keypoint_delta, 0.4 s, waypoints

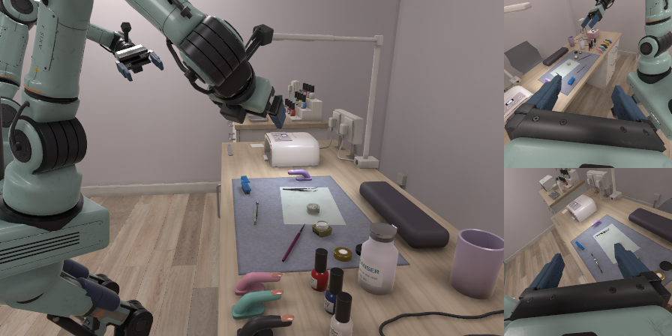R 4 100 622, 24 47 85, 91 20 -36, 94. L -336 36 1068, 58 38 -72, -82 29 -50, 94. Camera 380, 0 32 95, 100 1 0

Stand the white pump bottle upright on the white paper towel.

R570527432565559471517547408 L500500500
